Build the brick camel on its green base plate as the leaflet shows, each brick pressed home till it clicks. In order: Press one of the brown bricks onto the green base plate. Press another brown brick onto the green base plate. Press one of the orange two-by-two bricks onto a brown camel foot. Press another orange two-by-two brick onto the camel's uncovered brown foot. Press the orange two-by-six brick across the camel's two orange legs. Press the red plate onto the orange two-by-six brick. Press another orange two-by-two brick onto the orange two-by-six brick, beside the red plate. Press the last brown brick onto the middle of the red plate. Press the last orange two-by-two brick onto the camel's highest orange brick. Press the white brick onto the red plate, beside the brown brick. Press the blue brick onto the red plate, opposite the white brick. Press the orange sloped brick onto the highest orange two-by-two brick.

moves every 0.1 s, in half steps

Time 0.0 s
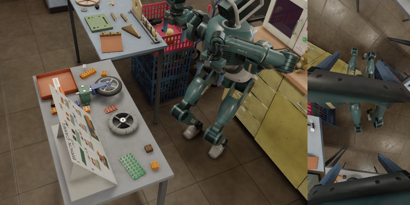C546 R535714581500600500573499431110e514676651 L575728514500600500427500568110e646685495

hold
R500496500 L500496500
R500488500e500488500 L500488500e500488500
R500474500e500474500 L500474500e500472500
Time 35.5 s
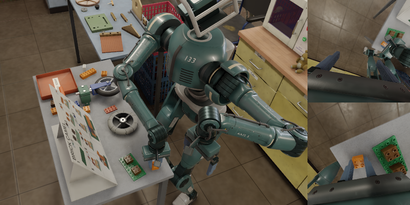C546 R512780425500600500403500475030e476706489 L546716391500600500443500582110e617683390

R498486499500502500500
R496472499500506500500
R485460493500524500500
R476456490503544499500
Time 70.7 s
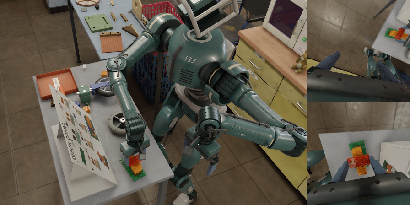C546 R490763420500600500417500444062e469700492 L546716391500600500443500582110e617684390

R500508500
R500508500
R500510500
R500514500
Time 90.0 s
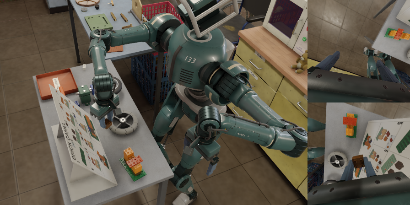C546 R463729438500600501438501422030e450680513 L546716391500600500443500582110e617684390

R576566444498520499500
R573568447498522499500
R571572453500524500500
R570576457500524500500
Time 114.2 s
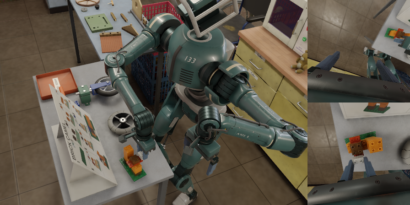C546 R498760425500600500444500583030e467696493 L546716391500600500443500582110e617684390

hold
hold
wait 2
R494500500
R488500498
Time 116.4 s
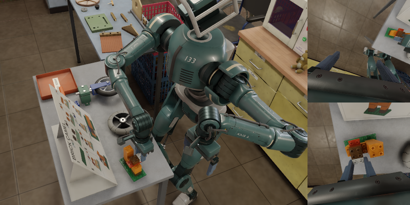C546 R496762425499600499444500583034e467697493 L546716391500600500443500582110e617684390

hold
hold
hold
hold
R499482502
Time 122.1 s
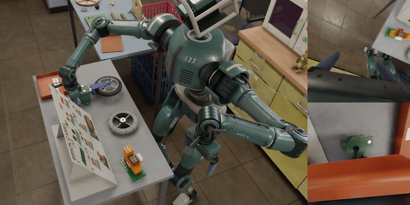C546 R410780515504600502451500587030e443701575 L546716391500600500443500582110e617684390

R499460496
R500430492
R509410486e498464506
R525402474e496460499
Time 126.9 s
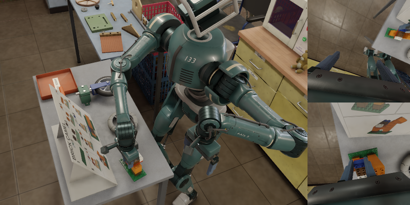C546 R483762416504600503444500583030e473698488 L546716391500600500443500582110e617684390

R500502500500500500513
R500500500
hold
hold
hold
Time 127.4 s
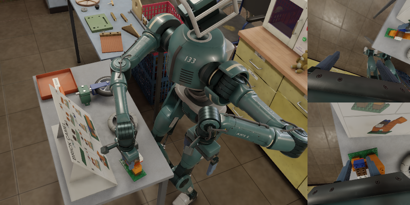C546 R483762416504600503444500583043e473698489 L546716391500600500443500582110e617684390

hold
R500484500
R497466503498496499500
R485452514497482501500
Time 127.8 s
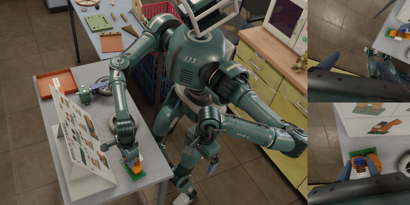C546 R483758417504600502442500581043e472696489 L546716391500600500443500582110e617684390

R472452531499466502500
R457460550497452501500
R449474568497446503500
R447484582497448503500
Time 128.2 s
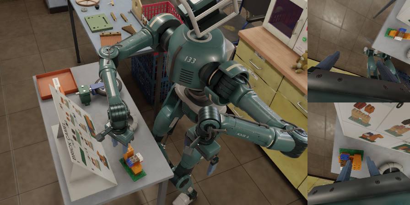C546 R474750428501600501417500556043e460691499 L546716391500600500443500582110e617684390

R449490591497452503500
R449492595497458501500
R453496596497464501500
R455498597497466501500
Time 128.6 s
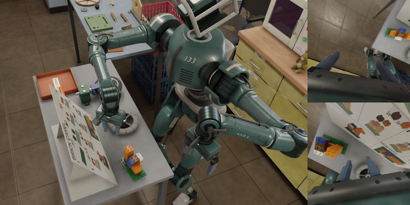C546 R463749449499600498404500529043e446689519 L546716391500600500443500582110e617684390

R455500599498468499496
R456500600498470499500
R456502600497470501492
R458504600497470501500
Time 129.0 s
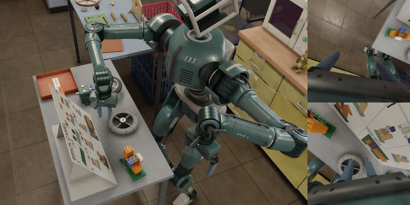C546 R455749467499600496400500509031e439689543 L546716391500600500443500582110e617684390

R459504598496468499493
R457504598496466499500
R457506598496466499492e513498613
R460508596496464499500e522498605
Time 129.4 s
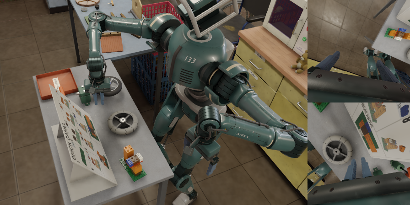C546 R445750491502600492402500482016e440690568 L546716391500600500443500582110e617684390

R460510596496462499500e529502601
R460514596496460499500e535506595
R459516598496458499500e541504590
R459516598496456499500
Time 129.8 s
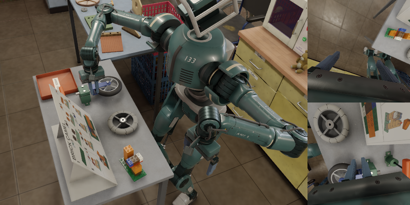C546 R438752509505599489409500458016e447690589 L546716391500600500443500582110e617684390

R459516598497456497500
R462518595497456497500
R463520593499458497500
R465522592499460497500
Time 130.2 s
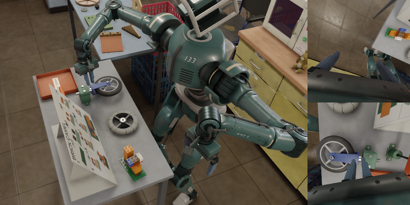C546 R429757532511599489430500429016e457691603 L546716391500600500443500582110e617684390

R469522580499462497500
R478520558499472497500
R487516534501484498500
R493510515
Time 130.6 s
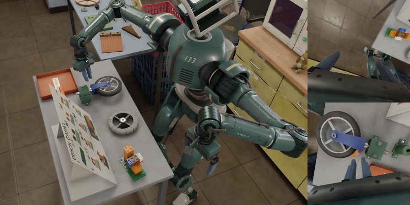C546 R425761543515598490443500418016e461691607 L546716391500600500443500582110e617684390

R498504506
hold
hold
hold
R502504494501490504497
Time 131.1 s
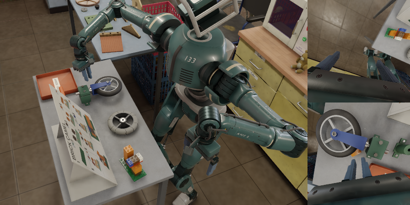C546 R425761543514598490443500418016e461691607 L546716391500600500443500582110e617684390

R504508493502482507500
R506518494503486505500
R506530495
R505542497
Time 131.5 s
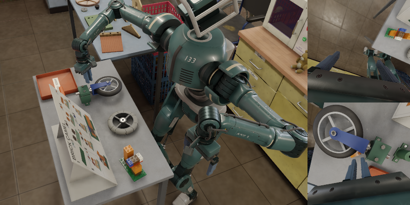C546 R426764542512599493450500413013e460692606 L546716391500600500443500582110e617684390

R505546497
R505544497
R505540497
R505530497
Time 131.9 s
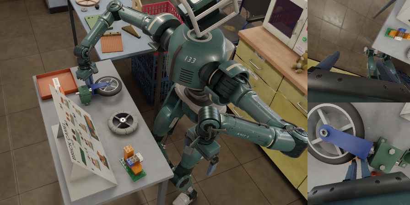C546 R426773542512599493450500413013e459694605 L546716391500600500443500582110e617684390

R503518499
R500508500
hold
hold
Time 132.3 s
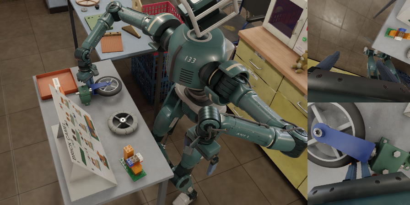C546 R427776541512599493450500413013e458694604 L546716391500600500443500582110e617684390

R500500500500498500494
hold
hold
hold
hold
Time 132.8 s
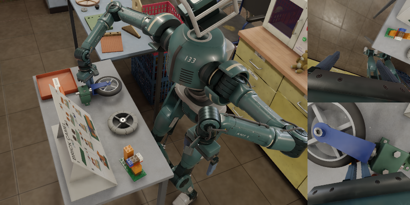C546 R427776542512599493451500413013e458694604 L546716391500600500443500582110e617684390

hold
hold
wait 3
R500502500500502500508
hold
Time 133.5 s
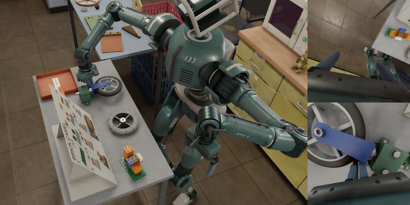C546 R427776541512599493450500413009e458694604 L546716391500600500443500582110e617684390

hold
hold
R501502498
R501506498
hold
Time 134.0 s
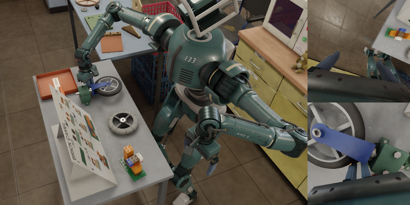C546 R427777541512599493450500413013e458695604 L546716391500600500443500582110e617684390

hold
hold
R502502501
R502502501500498500494
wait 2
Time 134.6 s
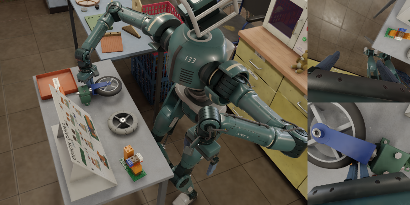C546 R427777541512599493451500413008e458695604 L546716391500600500443500582110e617684390

hold
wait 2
R492500512
R486498525
R479498533
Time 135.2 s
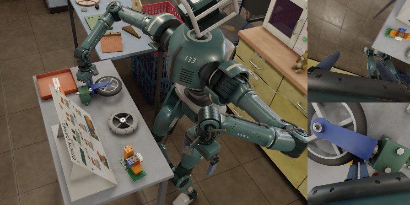C546 R426777543512599493451500413008e459694605 L546716391500600500443500582110e617684390

R475498538
R474500538
R472500537
R475502532
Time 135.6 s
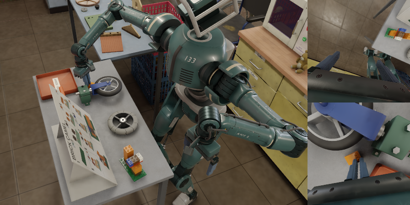C546 R420777552512599493451500413008e461694607 L546716391500600500443500582110e617684390

R482502526500502500508
R491502514
hold
hold
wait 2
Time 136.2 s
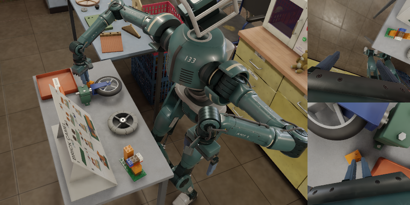C546 R418777555512599493450500413016e461694607 L546716391500600500443500582110e617684390

R501486498502502501500
R501472498502510501500
R501470498501528503500
R501476496503548503516
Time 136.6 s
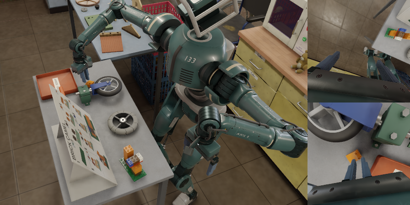C546 R418773555510599493442500418016e462693609 L546716391500600500443500582110e617684390

R504484495505564506500
R506488495505570506520
R506492495505574504500
R506494495507574504509
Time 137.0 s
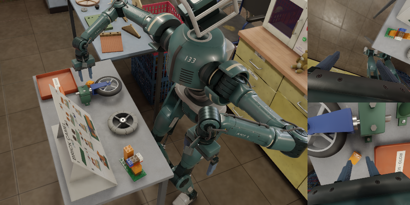C546 R419770554504600493410500456041e465692611 L546716391500600500443500582110e617684390

R506498495508574502500
R507500498506574502504
R507504498506572500500
R507508498506562500500
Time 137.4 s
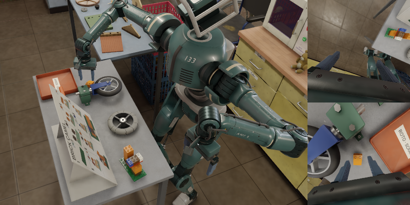C546 R420770553500600497400500508052e465692611 L546716391500600500443500582110e617684390

R505514497504544499500
R503516499503528499500
R502510501
hold
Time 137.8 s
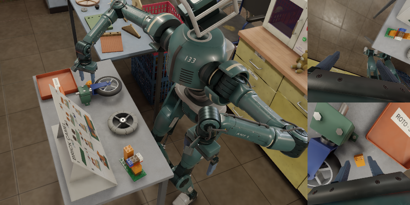C546 R421773553500600500405500531052e464693610 L546716391500600500443500582110e617684390

hold
hold
hold
R498518499
R498534499500496500500
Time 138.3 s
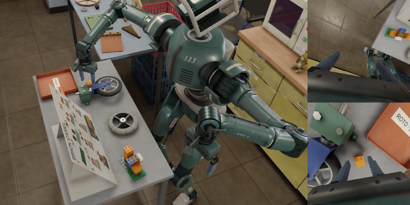C546 R421774553500600500405500531052e463693609 L546716391500600500443500582110e617684390

R500540500
R500532500
R500518500
R500506500
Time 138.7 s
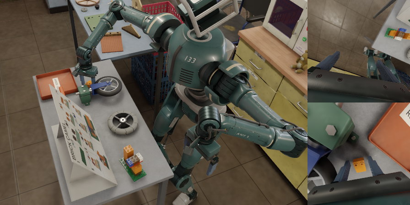C546 R421780553500600500404500529052e462694608 L546716391500600500443500582110e617684390

hold
R502500501500500500468
hold
R500500500
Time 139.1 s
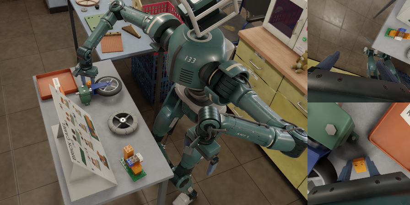C546 R421781553500600500404500529037e462694608 L546716391500600500443500582110e617684390

hold
hold
hold
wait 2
R501482496
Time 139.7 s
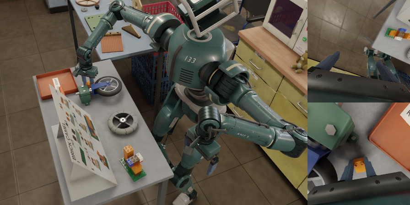C546 R421781553500600500404500529030e462694608 L546716391500600500443500582110e617684390

R501462490500496500500
R506436475500488500500
R511418459500480500500
R518412443500476500500
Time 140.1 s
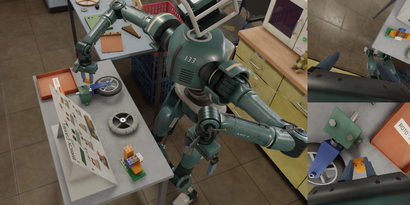C546 R422768548500600500402500521030e462693608 L546716391500600500443500582110e617684390

R525418432500474500500
R535428421500470500500
R541438414500470500500
R549452409500470500500e456496446
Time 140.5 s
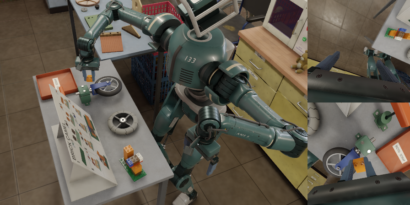C546 R429752532500600500400500500030e456693602 L546716391500600500443500582110e617684390

R554464406501472498500
R556474407501472498500
R559480403498472499500
R561486404498472499500
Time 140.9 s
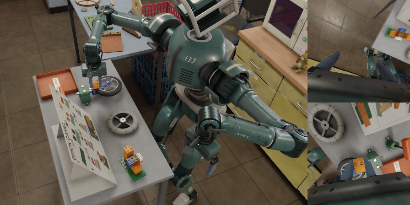C546 R441746512500600500402500479030e446693587 L546716391500600500443500582110e617684390

R560490401500472500500
R558494401500474500500
R558500401498476499500
R556504400498476499500e485498386
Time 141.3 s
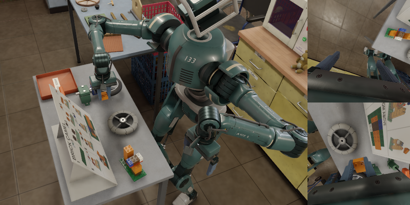C546 R454745491500600500408500460030e439694564 L546716391500600500443500582110e617684390

R554508400498478499500e494498385
R553508397500482500500e502504385
R552510399498486499500
R551512397498488499500
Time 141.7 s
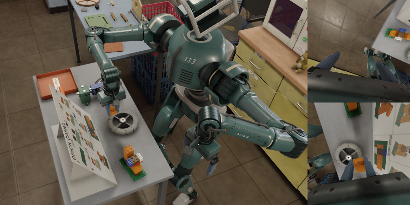C546 R464746472500600501414500449030e440695540 L546716391500600500443500582110e617685390

R549510396498490499500
R549510396
R546510399500498500500
R544512400
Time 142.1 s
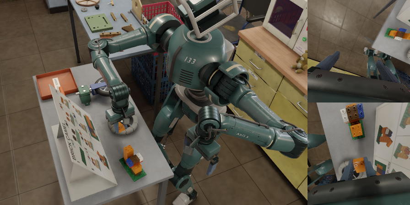C546 R475749447500600501417501444030e448696517 L546716391500600500443500582110e617685390

R539514409
R528518436
R515518465
R504510487
